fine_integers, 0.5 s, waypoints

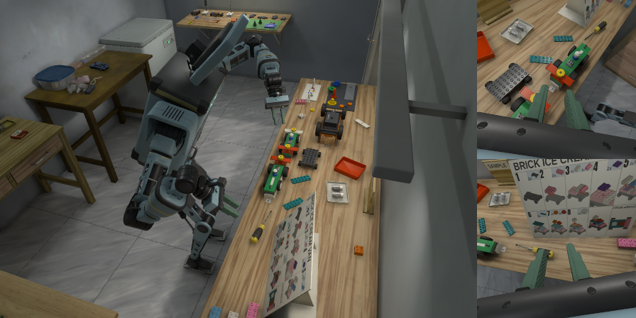R 373 -492 255, 67 15 -72, 22 -98 0, 32. L 448 121 218, 26 -65 -72, -93 -36 -1, 27. Base. Camera 590 -1231 1127, -20 74 -64, 97 22 -4
37261,-49249,25533,-28254,-3102,-11336,3244,44816,12105,21797,21245,-14647,8663,2733,0,0,0

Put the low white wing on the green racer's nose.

37270,-49227,25537,-28256,-3098,-11333,3244,44844,12030,21796,21241,-14651,8667,2733,1446,3616,-9
